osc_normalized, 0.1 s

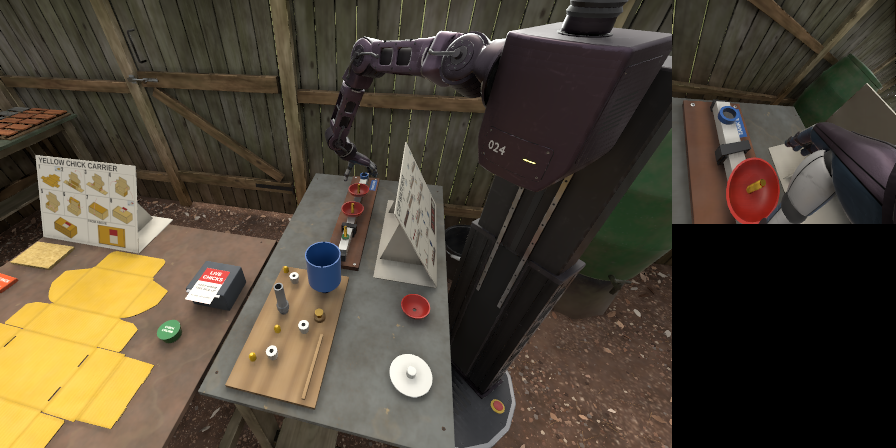R 50 -554 146, 1 0 -100, -99 17 -1, 81, tips 13 -15 101, 18 91 104, 3 94 103, -11 95 99, -24 92 82. Base. Camera 628 252 758, -38 -66 -65, -85 52 -3

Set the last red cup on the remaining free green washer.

[0.000, 0.000, 0.000, 0.000, 0.000, 0.000, -1.00, 0.000, 0.000, 0.000, 0.000, 0.000, 0.000, 0.000, 0.000, 0.000, 0.000, 0.000, 0.000, 0.001, -0.001, 0.007, 0.000, 0.000, 0.000]
